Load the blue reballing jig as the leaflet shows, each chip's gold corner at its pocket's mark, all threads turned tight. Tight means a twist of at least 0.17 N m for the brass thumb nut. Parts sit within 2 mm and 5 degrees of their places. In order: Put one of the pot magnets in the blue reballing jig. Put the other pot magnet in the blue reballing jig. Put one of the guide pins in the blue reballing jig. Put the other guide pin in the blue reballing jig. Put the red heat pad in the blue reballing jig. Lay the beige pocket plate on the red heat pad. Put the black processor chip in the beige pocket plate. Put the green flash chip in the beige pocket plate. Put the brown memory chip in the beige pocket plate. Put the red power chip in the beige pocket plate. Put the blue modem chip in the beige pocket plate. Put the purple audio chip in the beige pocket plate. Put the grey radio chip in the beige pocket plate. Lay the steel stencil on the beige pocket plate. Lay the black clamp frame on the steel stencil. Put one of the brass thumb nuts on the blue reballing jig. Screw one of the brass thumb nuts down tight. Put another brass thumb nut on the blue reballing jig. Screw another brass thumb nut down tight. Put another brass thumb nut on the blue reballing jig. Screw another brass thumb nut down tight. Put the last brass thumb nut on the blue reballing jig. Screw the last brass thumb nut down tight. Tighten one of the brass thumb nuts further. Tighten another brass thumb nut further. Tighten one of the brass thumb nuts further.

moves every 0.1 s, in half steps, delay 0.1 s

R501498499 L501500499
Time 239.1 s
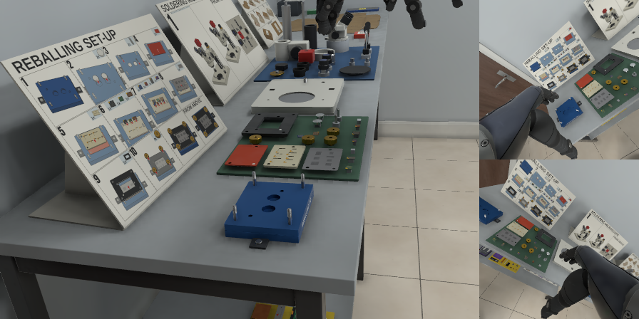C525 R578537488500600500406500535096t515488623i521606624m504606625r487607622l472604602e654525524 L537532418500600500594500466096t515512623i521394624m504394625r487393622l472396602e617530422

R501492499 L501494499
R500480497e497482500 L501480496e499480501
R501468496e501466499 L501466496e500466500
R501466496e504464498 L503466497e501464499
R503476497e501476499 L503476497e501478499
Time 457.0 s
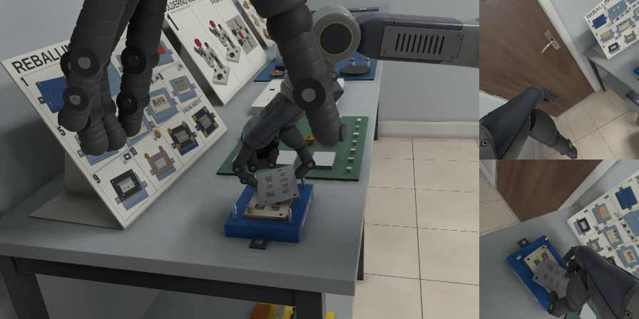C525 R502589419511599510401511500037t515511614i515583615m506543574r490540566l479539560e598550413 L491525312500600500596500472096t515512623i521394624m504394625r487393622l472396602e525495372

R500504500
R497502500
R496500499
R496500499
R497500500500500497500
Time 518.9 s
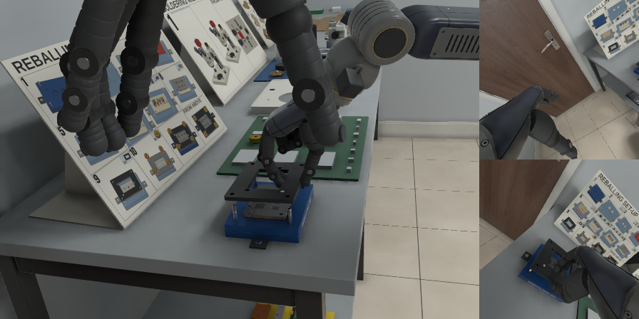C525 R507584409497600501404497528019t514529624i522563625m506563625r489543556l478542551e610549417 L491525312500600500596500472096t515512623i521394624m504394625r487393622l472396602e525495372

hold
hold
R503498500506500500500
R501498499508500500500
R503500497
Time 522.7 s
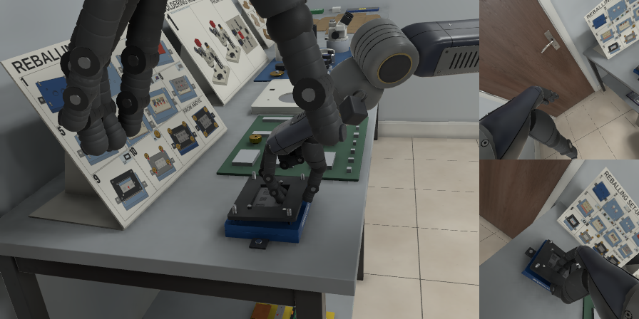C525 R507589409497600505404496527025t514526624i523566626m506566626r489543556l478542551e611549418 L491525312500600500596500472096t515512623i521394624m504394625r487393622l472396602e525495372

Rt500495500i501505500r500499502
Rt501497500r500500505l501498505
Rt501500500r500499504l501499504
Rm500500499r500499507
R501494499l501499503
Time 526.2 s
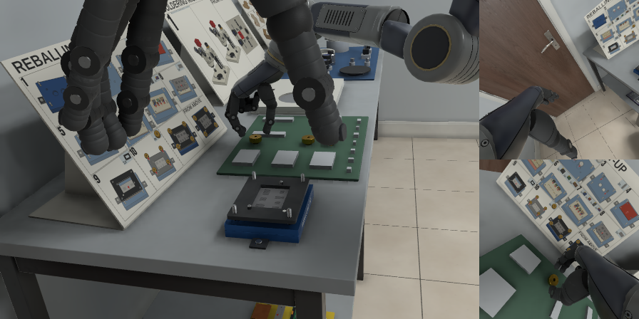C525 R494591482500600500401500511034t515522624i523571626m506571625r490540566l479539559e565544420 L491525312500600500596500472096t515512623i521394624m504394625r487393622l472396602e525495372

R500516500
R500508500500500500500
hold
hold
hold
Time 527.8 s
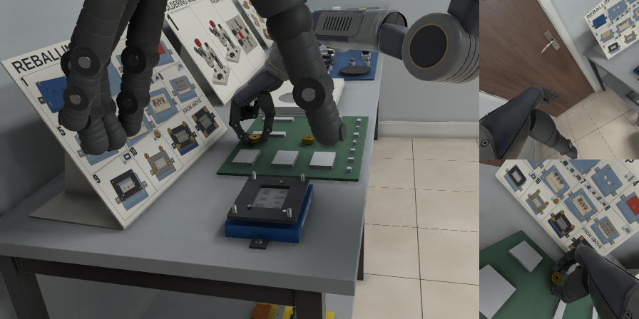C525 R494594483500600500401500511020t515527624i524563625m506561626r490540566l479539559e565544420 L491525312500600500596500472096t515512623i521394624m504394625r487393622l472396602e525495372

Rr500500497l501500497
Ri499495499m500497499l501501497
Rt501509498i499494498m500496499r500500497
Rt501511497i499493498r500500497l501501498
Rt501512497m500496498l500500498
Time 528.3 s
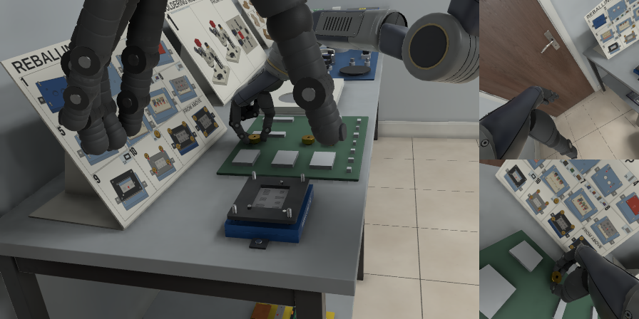C525 R494595483500600500401500511017t515529624i524562625m506561625r490540562l479540556e565544420 L491525312500600500596500472096t515512623i521394624m504394625r487393622l472396602e525495372

Rt501513497i499493498m500495498r500500497l500500498
R501490499l500500498
R501476499t502513496r500501497l500501498
R501456496t502514496i498492497l500501498
R504436490500496500500r500501498
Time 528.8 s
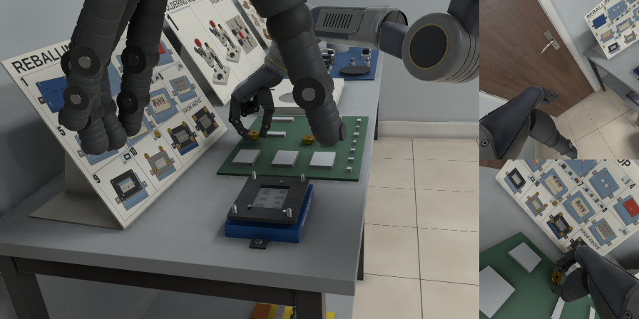C525 R494590483500600500401500511016t515530624i524562625m506561625r490541558l478541552e565544420 L491525312500600500596500472096t515512623i521394624m504394625r487393622l472396602e525495372

R506438464500486500500i498491497r500501498l500501499
R510456425500470500500t502515496m500494498l500501499
R515478396500458500500t502517495i498490497r500501499
R516490386500454500500r500501499
R516498381499452499500t502516495
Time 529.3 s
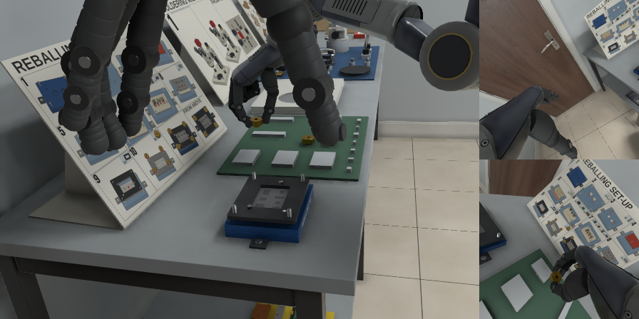C525 R497580462500600501402500483016t515531624i523562625m506561625r490542556l478542551e572547415 L491525312500600500596500472096t515512623i521394624m504394625r487393622l472396602e525495372

R516500381499452499500
R516500381499452499500
R516500381497452500500
R516500383497452500500
R516500383500452500500
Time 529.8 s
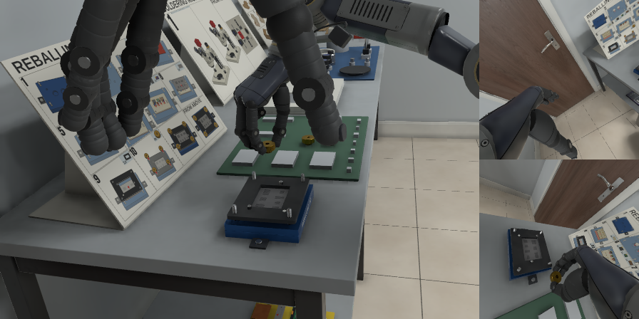C525 R500580430500600500419500441016t515531624i523562625m506561625r490543556l478542551e583550411 L491525312500600500596500472096t515512623i521394624m504394625r487393622l472396602e525495372

R516500383500452500500
R516498383497454500500
R516500395497458500500
R513502410500464500500
R509508437500474500500
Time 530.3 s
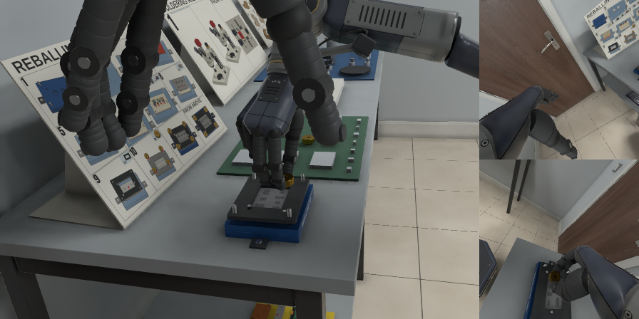C525 R504580401500600501449501414015t515531624i523563626m506559624r490543556l478542551e586550410 L491525312500600500596500472096t515512623i521394624m504394625r487393622l472396602e525495372

R506514462499484499500
R504514481
R503506494499498501500
R503502500i499488496m500497499
hold
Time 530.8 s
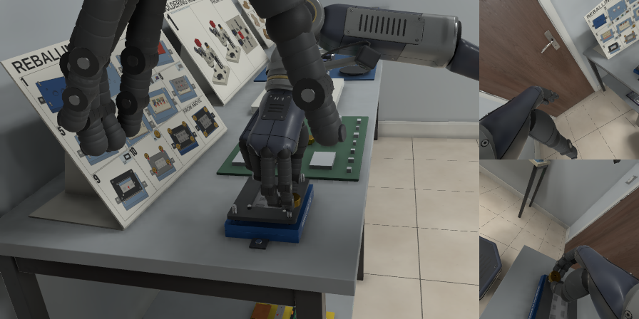C525 R505583396500600500456500410015t515531624i524563626m506559624r490543556l478542551e586550410 L491525312500600500596500472096t515512623i521394624m504394625r487393622l472396602e525495372

hold
R496500504494500492500
R492500509488500486500e460494490
R493500507491500489500
R500502500
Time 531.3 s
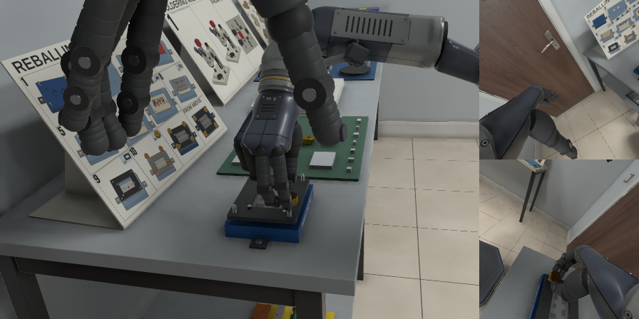C525 R503583397507600494456498410015t514531624i525562625m506559625r490543556l478542551e581549409 L491525312500600500596500472096t515512623i521394624m504394625r487393622l472396602e525495372

hold
hold
hold
Rt504516495
hold
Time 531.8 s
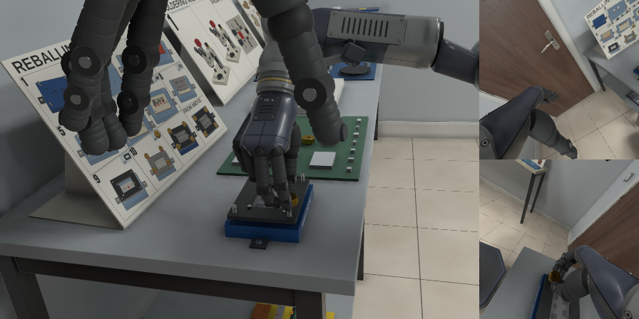C525 R504583397507600494456498410015t514531624i525562625m506559625r490543556l478542551e581549409 L491525312500600500596500472096t515512623i521394624m504394625r487393622l472396602e525495372

R500500500
R501502501
R503506500
R503508500
R501506499
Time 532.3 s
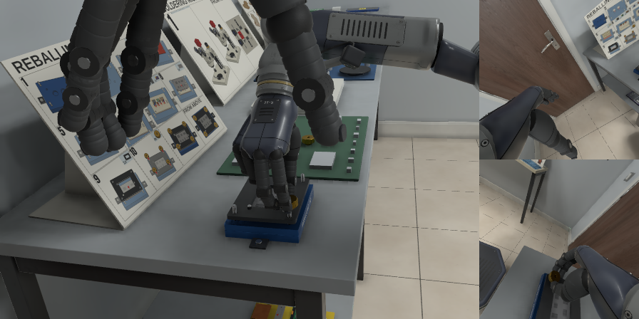C525 R504585397507600494456498410015t515531624i525563625m506559624r490543556l478542551e581549409 L491525312500600500596500472096t515512623i521394624m504394625r487393622l472396602e525495372

R501506499
R501508499
R503506500
R503502500
Rt505516495i497487495m500498499
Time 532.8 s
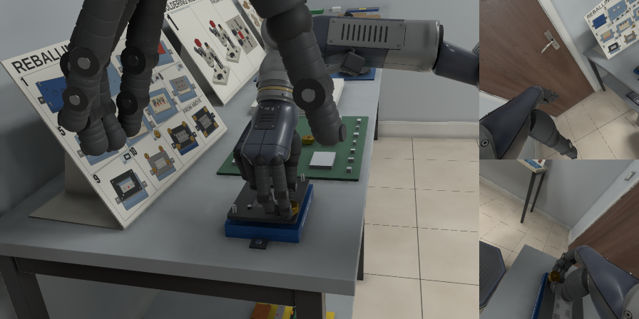C525 R504587397507600494456498410014t515531624i525563625m506559624r490543556l478542551e582549409 L491525312500600500596500472096t515512623i521394624m504394625r487393622l472396602e525495372

hold
hold
hold
R501500501500516500500
R501500501500534500500
R503500503501556501500
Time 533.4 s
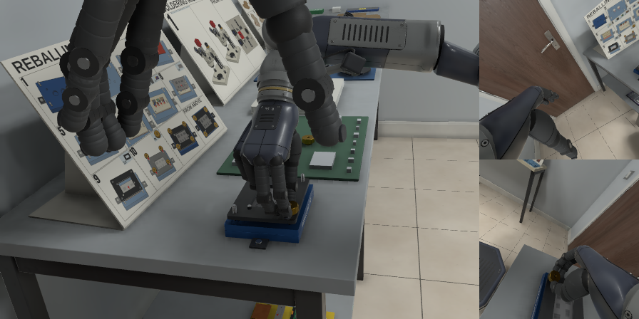C525 R503587397507600494452498412015t516531624i524563625m506559624r490543556l478542551e583550409 L491525312500600500596500472096t515512623i521394624m504394625r487393622l472396602e525495372

R506500503501572501500m499499500
R506500503500578500500
R506500503500580500500
R504500501501580501500
R506500500500574503500
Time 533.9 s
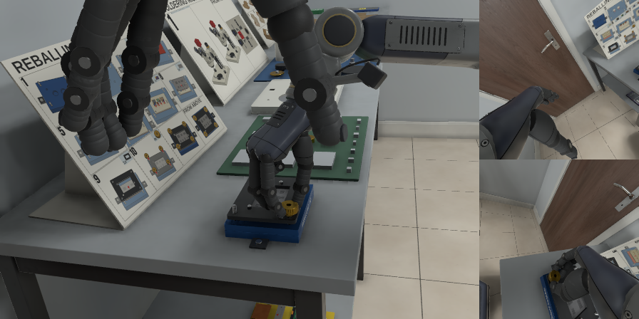C525 R504587398502600492406499466014t516532624i524563625m505559624r490543556l478542551e604550414 L491525312500600500596500472096t515512623i521394624m504394625r487393622l472396602e525495372

R503500500499548501500
R500500500499518501500
hold
hold
Rt502512496i498490497
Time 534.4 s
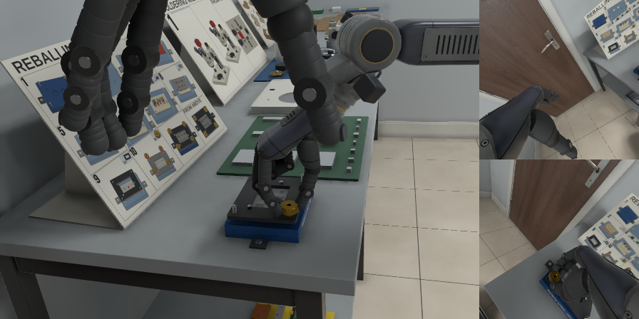C525 R505587398498600491400498494016t515530624i524563625m505558624r490543556l478542551e608549416 L491525312500600500596500472096t515512623i521394624m504394625r487393622l472396602e525495372

Rt501504499i499497499
Rt500499500i500501500m500501500
Rt500498500i500502500m500503500
Rt500497500i500504500m500504500
Rt500497500i500505500m500505500
Rt500488500i500512500m500514501r500500503l501498504
Rt500487500i500512500m500517501r500499503l500499503
Rm501514501r500498507l501498506
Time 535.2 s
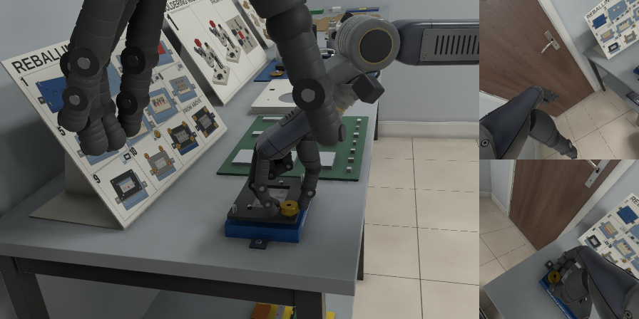C525 R504587398498600491400498494034t515522624i524573625m505569625r490542557l478541553e607549416 L491525312500600500596500472096t515512623i521394624m504394625r487393622l472396602e525495372

Rr500499504l500499503
Ri500502500r500500504l500500503
Rr500500502l500500502
R501498499500496500500r500500502
R503498497503480500500r500500502
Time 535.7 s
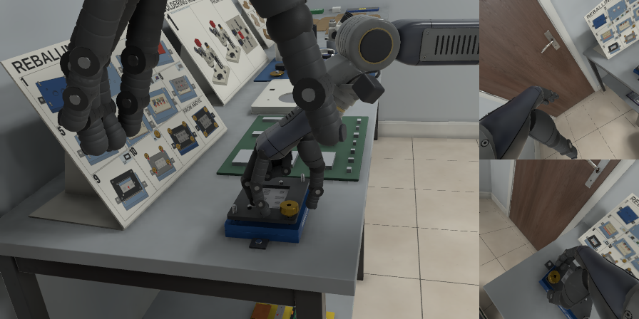C525 R504587398498600491400498493050t515514624i524579625m506579626r490541563l478540558e607549416 L491525312500600500596500472096t515512623i521394624m504394625r487393622l472396602e525495372

R501500496506464500500l501500501
R500500494506456500500r500500502
R500498497506454500500r500499501l500500501
R501496496506454500500
R501498496507454501500
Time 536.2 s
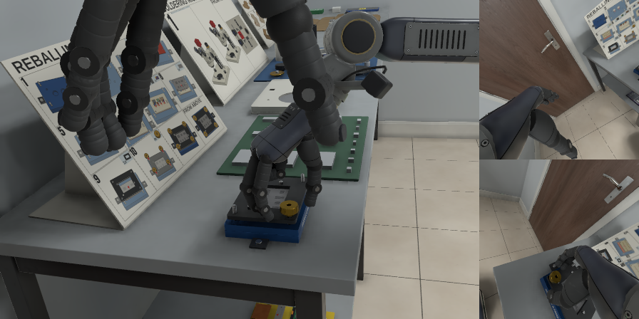C525 R504586397501600496409499459051t515514624i524580625m506579626r490541566l479539559e602550413 L491525312500600500596500472096t515512623i521394624m504394625r487393622l472396602e525495372

R501498496506454503500
R505498494503458503500
R522500491501474501500
R541500492501490501500
R547502508
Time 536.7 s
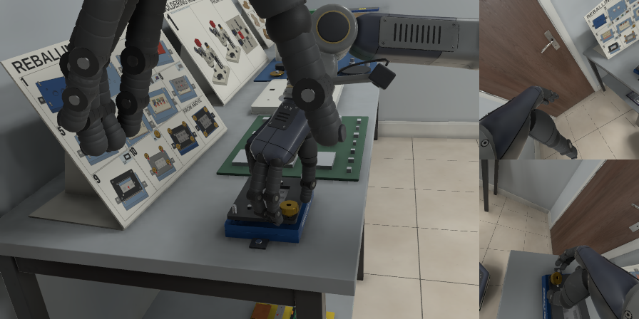C525 R507587395500600500427500431051t515514624i524580625m506579626r490540566l478539559e601550413 L491525312500600500596500472096t515512623i521394624m504394625r487393622l472396602e525495372

R539502528
R511502532
R485504530m499493499
R473502535m497488498
R473502538m497485498
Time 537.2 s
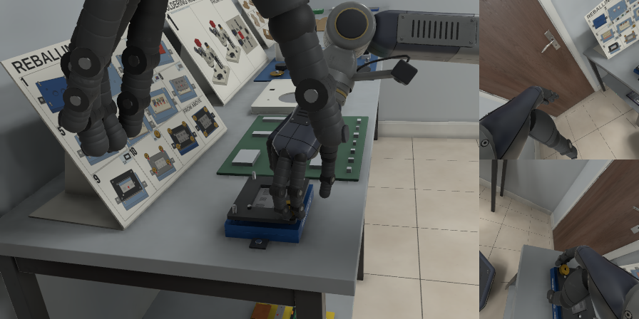C525 R511587400499600499429499430057t515514624i525581625m508590626r490540566l478539559e601550412 L491525312500600500596500472096t515512623i521394624m504394625r487393622l472396602e525495372

R477502542i498496500m498484497
R481500535i496489500
R480498495i496485500m500501501
R484494452i498488499m501505501
R512496437i500498500m501505501
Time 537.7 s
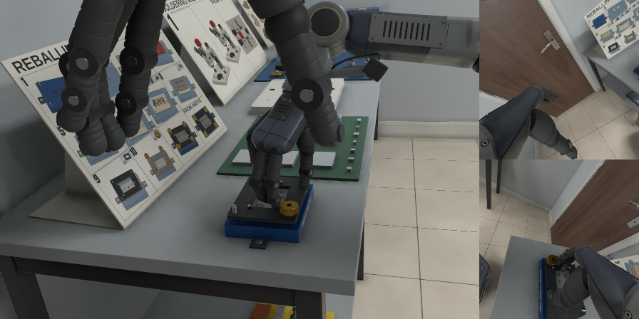C525 R505587405500600500428500431048t515514624i523579625m505574624r490540566l478539559e595550411 L491525313500600500596500472096t515512623i521394624m504394625r487393622l472396602e525495372

R545500452i501502500
R553502490i501504500
R542502523i501503500
R511502532
R483502533m499494500
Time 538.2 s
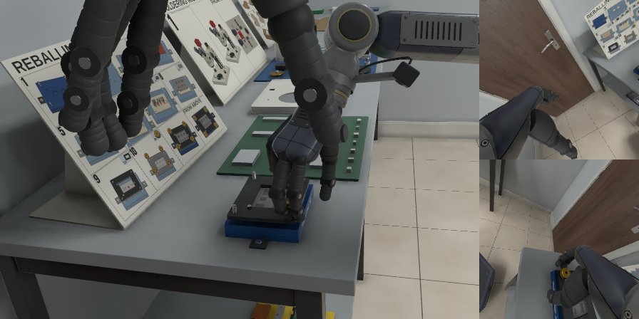C525 R513586398499600500428499430054t515514624i524579625m508587626r490540566l478539559e605550413 L492525312500600500596500472096t515512623i521394624m504394625r487393622l472396602e525495372

R471502536m497489499
R473504538m497486499
R477502542m498484498
R480502536i496490500m499490499
R480498498i496486500m500501500
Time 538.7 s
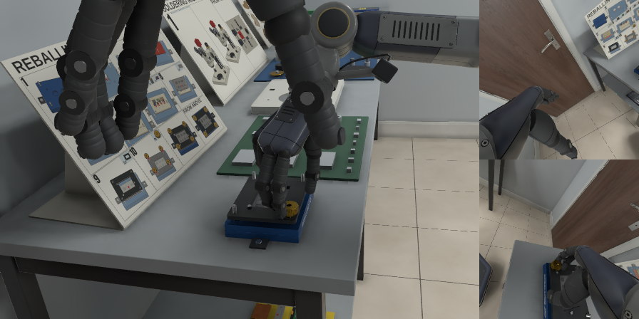C525 R506587405499600500428499431053t515514624i525589625m506575624r490540566l478539559e596550411 L491525312500600500596500472096t515512623i521394624m504394625r487393622l472396602e525495372

R484494452i498488500m501505501
R512494437i500499500
R545500452i501502500
R553504490i501504500m500501500
R542504523
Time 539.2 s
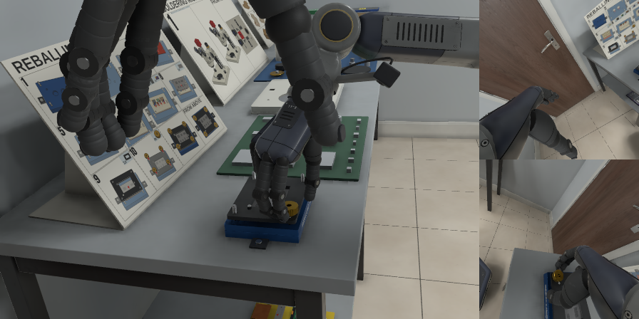C525 R510587395500600500428500431049t515514624i523578625m507579625r490540566l478539559e603550413 L491525312500600500596500472096t515512623i521394624m504394625r487393622l472396602e525495372

R511502535
R483502533m499494499
R470502535m497489499
R473502538m497485498
R477500542m498484498
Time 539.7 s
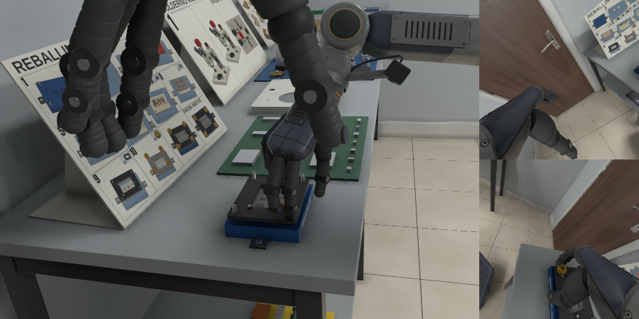C525 R509587401499600499429499430057t515514624i526586625m507587626r490540566l478539559e599550412 L491525312500600500596500472096t515512623i521394624m504394625r487393622l472396602e525495372

R481500537i497489500m499489498
R481498496i498486500m500500501
R483494451i499491500m500505501
R512494437i500499500
R545500452i501502500
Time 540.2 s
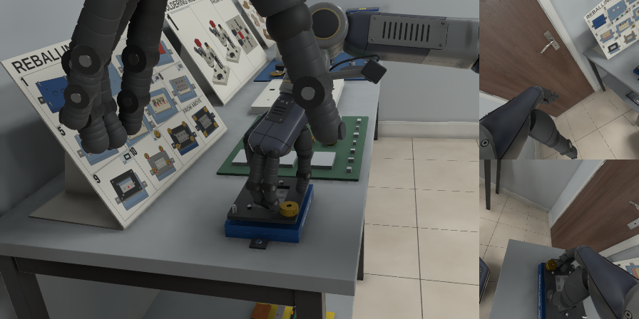C525 R504586400500600500428500431048t515514624i523576625m506577625r490540566l478539559e597550412 L491525313500600500596500472096t515512623i521394624m504394625r487393622l472396602e525495372

R553502490i501503500
R542502523500500500500
R511502535
R484504534
R471502536m498489499
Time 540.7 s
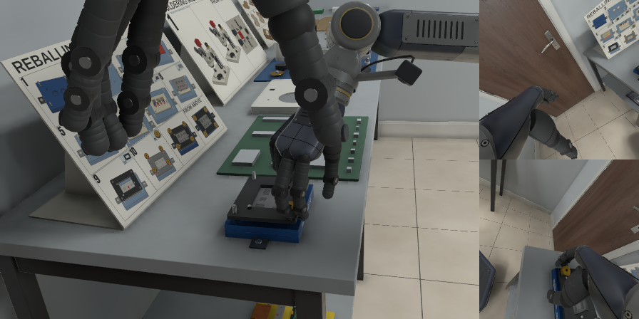C525 R512587399500600500429499430055t515514624i524579625m509590626r490540566l478539559e603550413 L492525312500600500596500472096t515512623i521394624m504394625r487393622l472396602e525495372

R473502538m497485499
R477502542m498484498
R480502536i496490500m500489498
R480498498i496485500m500501500
R479494455i498488500m501505501
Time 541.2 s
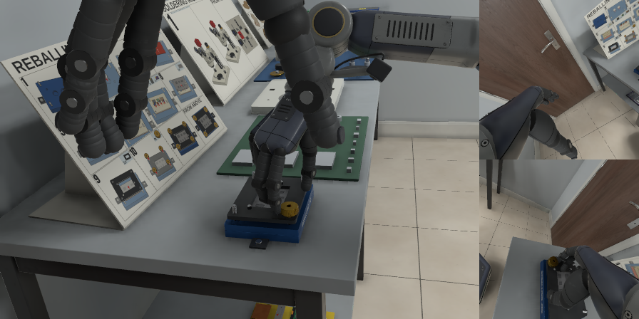C525 R505587406500600500428500431048t515514624i524582625m506573624r490540566l478539559e595550411 L491525312500600500596500472096t515512623i521394624m504394625r487393622l472396602e525495372

R486492457i500499500
Ri501503500
Rm500501500
hold
R501500501
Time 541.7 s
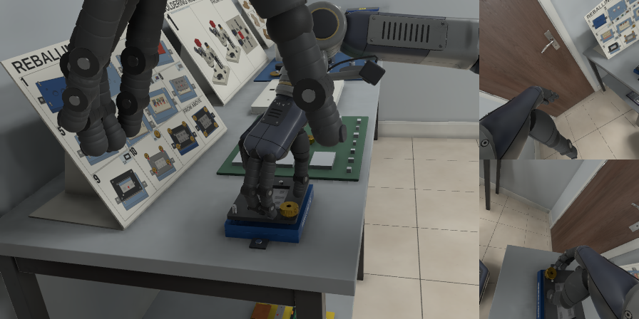C525 R503586399500600500428500431050t515514624i523579625m506579625r490540566l478539559e594550411 L491525312500600500596500472096t515512623i521394624m504394625r487393622l472396602e525495372

hold
R515500490
R541502470
R556504476
R551502507
